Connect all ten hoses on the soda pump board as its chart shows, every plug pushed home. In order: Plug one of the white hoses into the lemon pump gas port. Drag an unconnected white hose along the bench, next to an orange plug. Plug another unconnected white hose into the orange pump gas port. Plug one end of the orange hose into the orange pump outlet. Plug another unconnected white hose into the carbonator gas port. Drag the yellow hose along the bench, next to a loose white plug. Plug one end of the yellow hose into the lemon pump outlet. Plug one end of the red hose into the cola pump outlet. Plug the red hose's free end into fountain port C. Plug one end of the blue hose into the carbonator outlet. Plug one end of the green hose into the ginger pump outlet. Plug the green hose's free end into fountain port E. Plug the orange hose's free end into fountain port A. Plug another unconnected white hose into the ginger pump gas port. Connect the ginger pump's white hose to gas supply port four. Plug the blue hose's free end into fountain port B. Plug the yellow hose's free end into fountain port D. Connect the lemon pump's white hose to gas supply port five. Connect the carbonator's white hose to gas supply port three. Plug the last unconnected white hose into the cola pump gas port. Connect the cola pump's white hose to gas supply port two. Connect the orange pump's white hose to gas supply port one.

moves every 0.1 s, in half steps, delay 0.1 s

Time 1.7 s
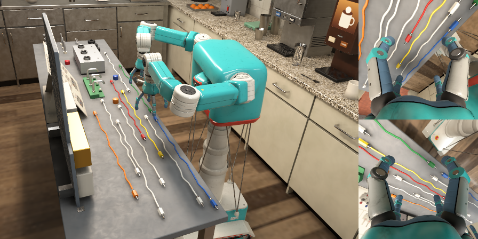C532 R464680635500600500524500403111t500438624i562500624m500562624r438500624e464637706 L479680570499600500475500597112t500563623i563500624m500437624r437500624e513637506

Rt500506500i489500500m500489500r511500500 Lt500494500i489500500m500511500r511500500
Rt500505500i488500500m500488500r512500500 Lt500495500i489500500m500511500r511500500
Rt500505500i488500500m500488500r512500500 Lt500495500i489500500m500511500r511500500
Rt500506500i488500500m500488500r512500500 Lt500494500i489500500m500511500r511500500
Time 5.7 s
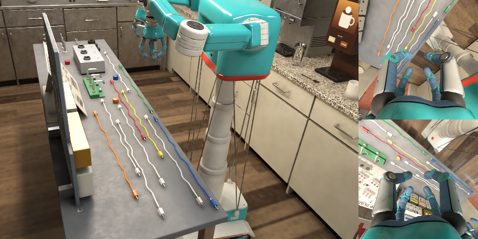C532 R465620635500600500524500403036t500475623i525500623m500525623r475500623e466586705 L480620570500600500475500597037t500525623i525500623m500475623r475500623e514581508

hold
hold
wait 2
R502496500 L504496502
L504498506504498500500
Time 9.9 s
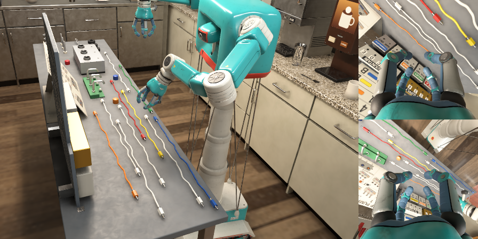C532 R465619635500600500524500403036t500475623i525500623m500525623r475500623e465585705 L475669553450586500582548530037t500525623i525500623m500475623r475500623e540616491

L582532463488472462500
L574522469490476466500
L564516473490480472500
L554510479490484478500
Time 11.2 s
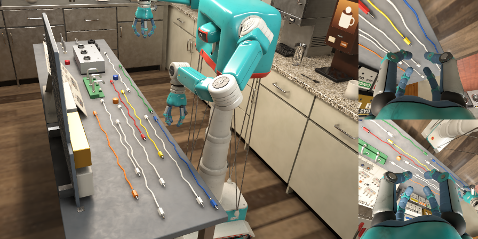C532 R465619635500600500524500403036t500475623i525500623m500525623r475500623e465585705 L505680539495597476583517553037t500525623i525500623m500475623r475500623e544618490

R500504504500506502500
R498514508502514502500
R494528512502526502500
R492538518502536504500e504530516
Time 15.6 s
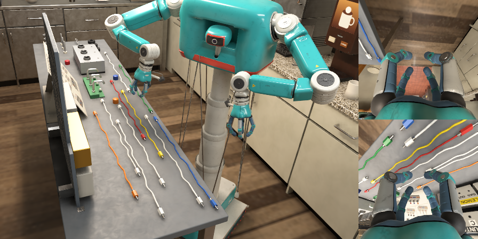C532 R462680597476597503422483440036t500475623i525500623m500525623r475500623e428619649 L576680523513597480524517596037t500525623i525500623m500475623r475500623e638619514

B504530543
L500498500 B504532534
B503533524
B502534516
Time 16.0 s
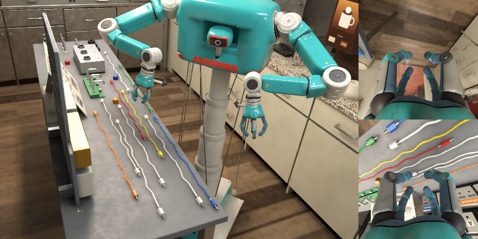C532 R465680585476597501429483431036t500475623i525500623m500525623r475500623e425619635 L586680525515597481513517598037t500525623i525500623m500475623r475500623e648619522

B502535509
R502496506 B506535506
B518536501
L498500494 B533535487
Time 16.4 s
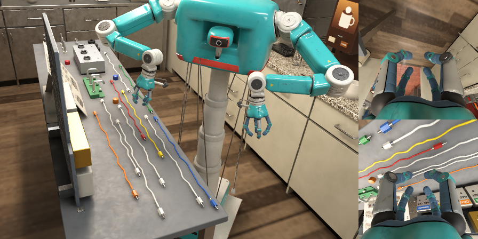C532 R466679579476597499433482428036t500475623i525500623m500525623r475500623e424619626 L590679525516597481508517598037t500525623i525500623m500475623r475500623e652619526

B545534481
B551532479
B552532478
B547531477
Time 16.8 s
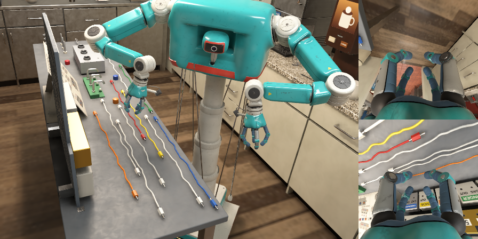C532 R458680558476597499434483427036t500475623i525500623m500525623r475500623e417619607 L582680505516597482507517598037t500525623i525500623m500475623r475500623e647619511

B537531477
B520530477
R500496508 B508530473
B505530467
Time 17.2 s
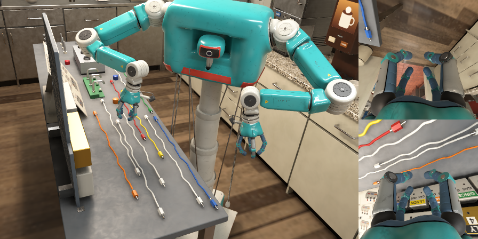C532 R453680548476597500432483428036t500475623i525500623m500525623r475500623e411619595 L576680493516597482509517598037t500525623i525500623m500475623r475500623e641619497

R502496506 B506528467
L498500496 B507528452
B509528433
R498498504 L496496502 B510527422
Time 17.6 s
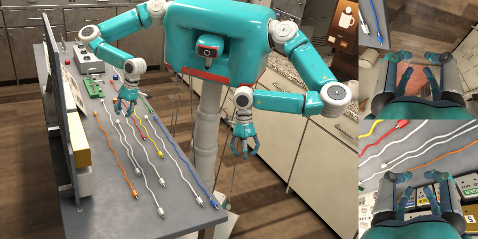C532 R448680556476597502426483435036t500475623i525500623m500525623r475500623e411619607 L565680489514597480518517597037t500525623i525500623m500475623r475500623e629619484

R502496506 B511524413
B512522409
L498500498 B513520404
B514518400
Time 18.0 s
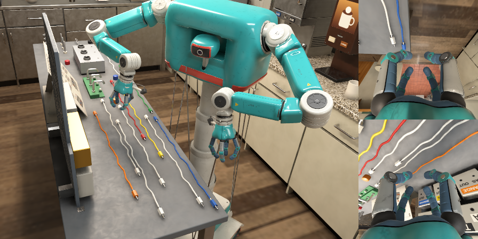C532 R443679571477597506416483449036t500475623i525500623m500525623r475500623e414619624 L547679484510597478534517592037t500525623i525500623m500475623r475500623e612619471

R500498504 B514516405
B513513414
B513511425
B512509437
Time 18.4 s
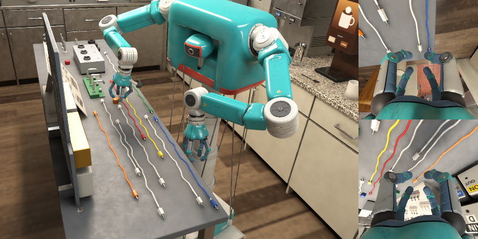C532 R440680591479597511406483469036t500475623i525500623m500525623r475500623e424619649 L522680483505597476554517582037t500525623i525500623m500475623r475500623e581619455

R500498498 B510507449
B508506464
B506504481
R502496498 L504498500
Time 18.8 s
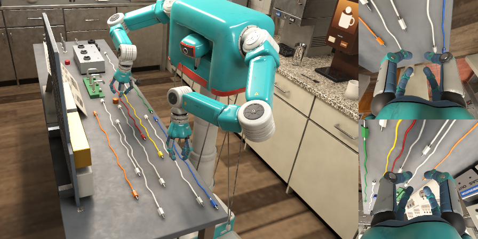C532 R440680600480597513404483480036t500475623i525500623m500525623r475500623e432619662 L508680484503597476563517575037t500525623i525500623m500475623r475500623e562619449

L506496502
hold
hold
R500498500
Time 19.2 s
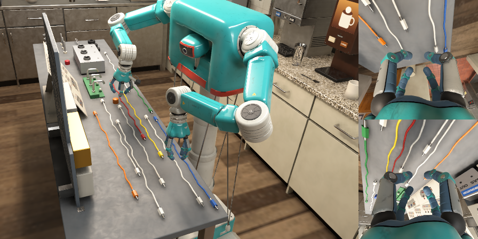C532 R440679600480597514403483481036t500475623i525500623m500525623r475500623e432619663 L508679484502597476564517575037t500525623i525500623m500475623r475500623e559619448

hold
hold
hold
R502506496500506500500 L486506510500496500500 B500500500
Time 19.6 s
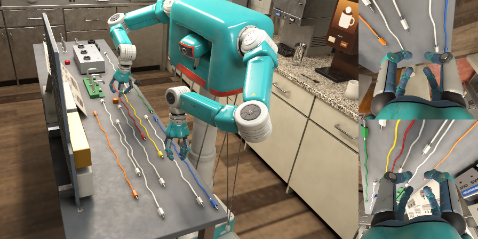C532 R439679600480597514403483481036t500475623i525500623m500525623r475500623e432619663 L507679484502597476564517575037t500525623i525500623m500475623r475500623e559619448

R500516490500512500500 L468516520500492500500
R498526486500520500500 L448528531500488500500
R498534482500528500500 L436536541500486500500
R500542476500534500500 L429540547498484500500
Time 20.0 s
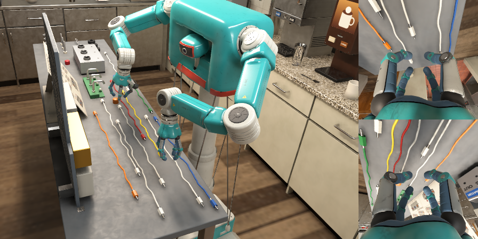C532 R439684598482597516402483492036t500475623i525500623m500525623r475500623e433622660 L499684489504597476559517579037t500525623i525500623m500475623r475500623e552624452

R500546474500536500500 L423540549498482502500
R498546474500538500500 L421542549500480502500
R498546474500536502500 L423542549500482500500
R500540478500530502500 L429538545500484500500e437516565
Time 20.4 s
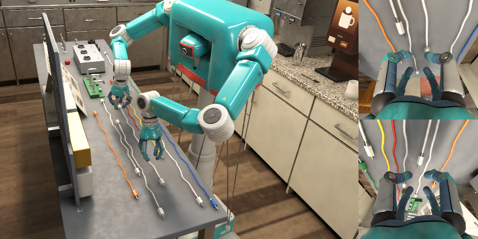C532 R438695592487597521403483519036t500475623i525500623m500525623r475500623e436631653 L482694499508597477547517586037t500525623i525500623m500475623r475500623e536633465

R500530482498524500500 L438532539500486502500e447510559
R500520488498518500500 L456524529500488502500e463508546
R502512494500512500500 L470514520500492502500
R502504496 L486506510
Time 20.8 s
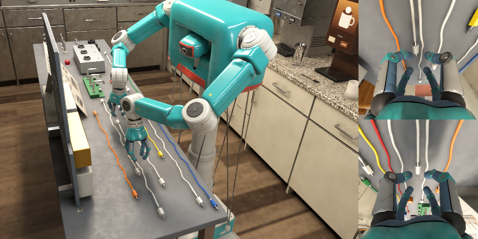C532 R438701589491597522408483535036t500475623i525500623m500525623r475500623e439636648 L470701507510597478538517591037t500525623i525500623m500475623r475500623e524636478

hold
hold
hold
R500502506494500498500t500505500i495500500m500495500r505500500
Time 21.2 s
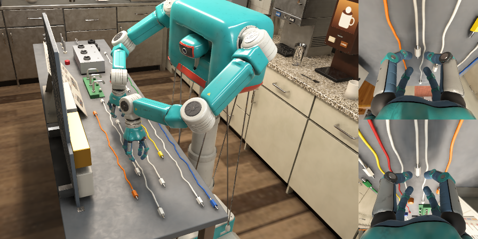C532 R438702588491597522408483536036t500475623i525500623m500525623r475500623e439637647 L469702508510597478538517591037t500525623i525500623m500475623r475500623e523636480

R498510510488500496500
R496520516482500492500t500503500i497500500m500497500r503500500
R496528520476500490500t500507497i489500496m500489496r511500496
R496534520476500490500t500501500i499500500m500499500r501500500
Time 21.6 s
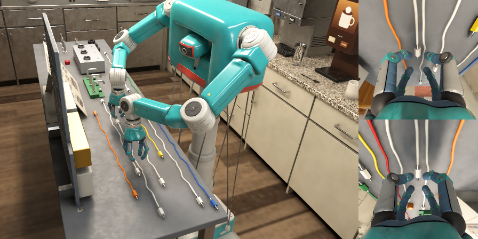C532 R437705590495599512408491538028t500480623i521500623m500521623r479500623e440637653 L469702508510597478538517591037t500525623i525500623m500475623r475500623e523636480

R496536516480500492500t500506498i491500497m500491497r509500497e512500540
R498534508488500496500t500498501i503500501m500503501r497500501
R500526502t500498501i503500501m500503501r497500501
R506514502
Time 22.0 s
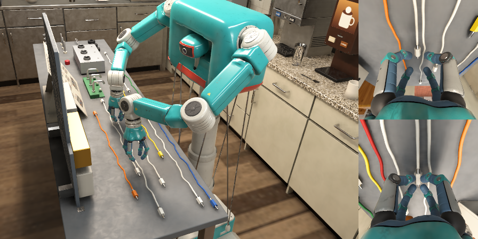C532 R437713593500600500408500538019t500483622i516500622m500516622r484500622e443638661 L469702508510597478538517591037t500525623i525500623m500475623r475500623e523636480

R510504504
R512498506
R510496504t500495500i505500500m500505500r495500500
R504496502t500494500i506500500m500506500r494500500
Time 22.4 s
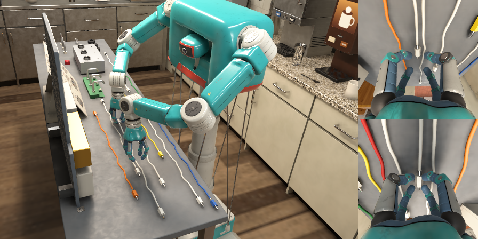C532 R438715593500600500408500538025t500481623i519500623m500519623r481500623e444639662 L469702508510597478538517591037t500525623i525500623m500475623r475500623e523636480

R498498498502500500500
R500498490512500504500
R506498482522500510500
R510498478528500514500
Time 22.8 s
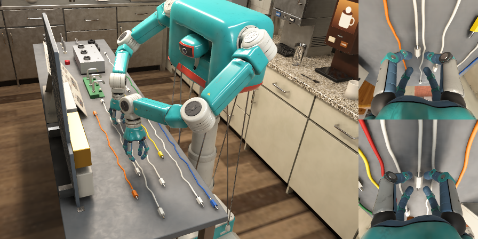C532 R439715592498600506408495538036t500475623i525500623m500524623r476500623e444639659 L469702508510597478538517591037t500525623i525500623m500475623r475500623e523636480

R510498480528500514500
R508502490518500508500
R504508498
R502510502
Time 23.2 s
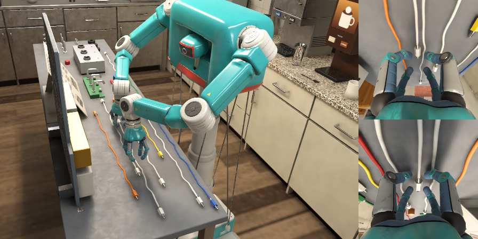C532 R440715589491597522408483536036t500475623i525500623m500525623r475500623e444642647 L469702507510597478538517591037t500525623i525500623m500475623r475500623e523636480

R502508502
R500506502
Rt500502501i497500501m500497500r503500500
Rt500503501m500496500r504500500
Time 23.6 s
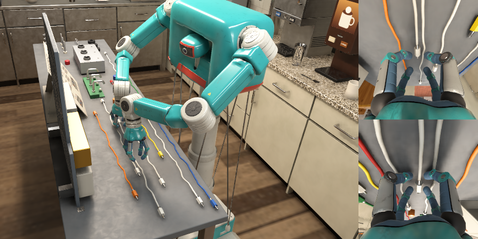C532 R440716589491597522408483536035t500477622i524500622m500525623r475500623e444643646 L469702508509597478538517591037t500525623i525500623m500475623r475500623e523636480

Ri497500501m500496500r504500500
Rt500503500i496500500m500496500r504500500
Rt500503500i496500500m500496500r504500500
Rt500503500i496500500m500496500r504500500
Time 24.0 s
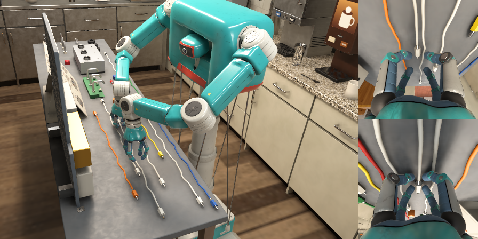C532 R440716589491597522408483536025t500481622i519500622m500520623r480500623e444643646 L469702508509597478538517591037t500525623i525500623m500475623r475500623e523636480

Rt500502501i497500501m500495500r505500500
Rt500502501i497500501m500498500r505500500
Rt500502501i497500501m500501500r499500500
Rt500503501i496500501
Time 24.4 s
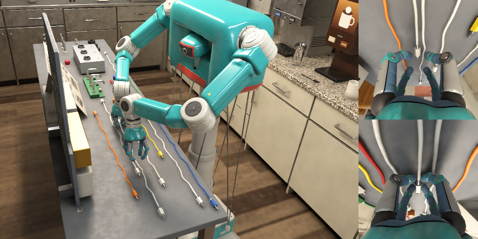C532 R440716589491597522408483536019t500485622i515500623m500518624r483500624e444643646 L469702508509597478538517591037t500525623i525500623m500475623r475500623e523636480

Rt500504500i501500500
Rt500501500i499500499m500499499r502500499
Rt500509495i485500492m500483492r517500492
Rt500518488i472500481m500471482r530500482
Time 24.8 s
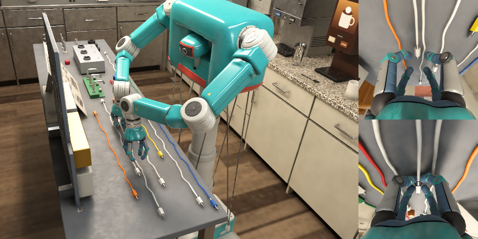C532 R440716589491597522408483536017t500488623i513500623m500518623r482500623e444643646 L469702508509597478538517591037t500525623i525500623m500475623r475500623e523636480

Rt500524482i465500470m500464472r536500472
Ri466500472m500465473
hold
Rt500522484r535500473
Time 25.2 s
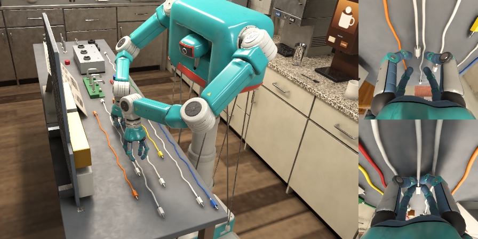C532 R440717589491597522408483536013t500490621i511500621m500516622r484500622e444643646 L469702508510597478538517591037t500525623i525500623m500475623r475500623e523636480

hold
R500496502
R500482502
R500464502500498500500t500520486i470500476m500468476r532500476
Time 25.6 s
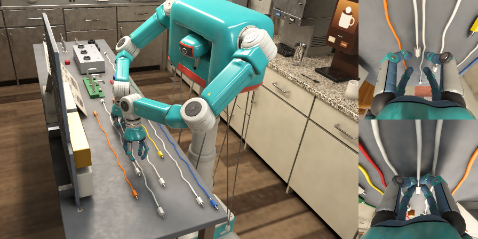C532 R440716589491597522408483536013t500490621i511500621m500516622r484500622e444643646 L469702507510597478538517591037t500525623i525500623m500475623r475500623e523636480

R500446500500488500500t500515490i475500483m500474483r526500483
R502436500500478500500e474468508
R502438500500470500500
R502450500500466500500
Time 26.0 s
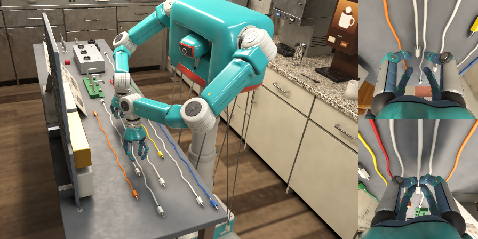C532 R440705589488597521405483526013t500490621i511500622m500516622r484500622e441638648 L469702508510597478538517591037t500525623i525500623m500475623r475500623e523636480

R500460494500464500500
R496466490500464500500
R494472482500464500500
R492478478500464500500
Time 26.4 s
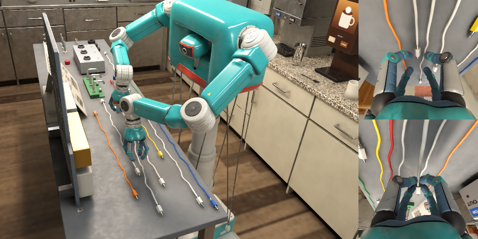C532 R439697587483597517402483499013t500490621i511500622m500516622r484500622e436633649 L469702508510597478538517591037t500525623i525500623m500475623r475500623e523636480

R490482474500464500500
R488486470500464500500
R488488468500464500500
R488490466500464500500
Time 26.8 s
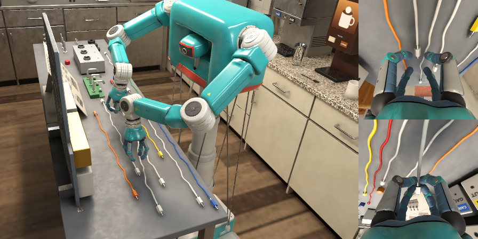C532 R436694581479597512405483472013t500490621i511500622m500516622r484500622e434629645 L469702508510597478538517591037t500525623i525500623m500475623r475500623e523636480

R486492464500464500500
R486492462500464500500
R486492462498466500500e490480474
R486494462498466500500
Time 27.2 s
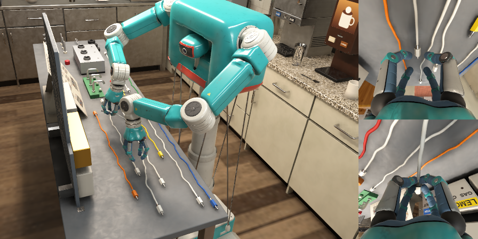C532 R433693573477597506416483448013t500490621i511500622m500516622r484500622e432626640 L469702508510597478538517591037t500525623i525500623m500475623r475500623e523636480

R484494464500464500500
R484494464500464500500
R484492462500464500500
R486492462498464500500
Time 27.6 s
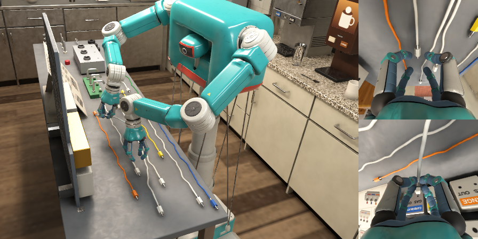C532 R429692564476597499433483427013t500490621i511500622m500516622r484500622e430622635 L469702508510597478538517591037t500525623i525500623m500475623r475500623e523636480

R484494462498464500500
R482498462500464502500
R480510464500466502500
R476522466500472500500
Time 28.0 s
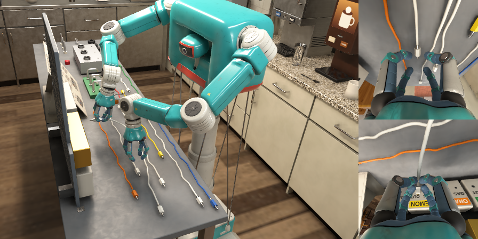C532 R425692556477597493455483412013t500490621i511500622m500516622r484500622e430620629 L469702508510597478538517591037t500525623i525500623m500475623r475500623e523636480

R476534474500482500500
R478542484
R484538492498498500500
R488526494
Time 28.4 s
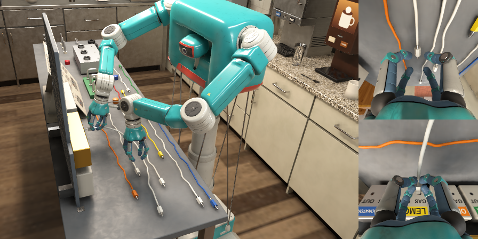C532 R419700551478597491465483408013t500490621i511500622m500516622r484500622e432622624 L469702507510597478538517591037t500525623i525500623m500475623r475500623e523636480

R494512498
hold
hold
hold
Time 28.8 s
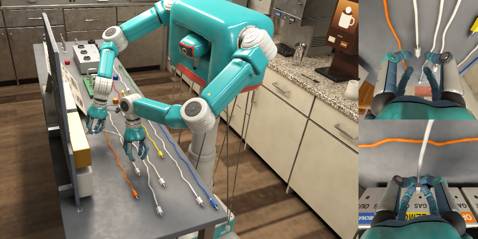C532 R418703550478597490465482408013t500490621i511500622m500516622r484500622e433624623 L469702507510597478538517591037t500525623i525500623m500475623r475500623e523636480

R494496492500500498500 L500512500
R488496484502500496500 L500528498500498500500
R488496484 L502540498
R490496492 L502546496500498500500
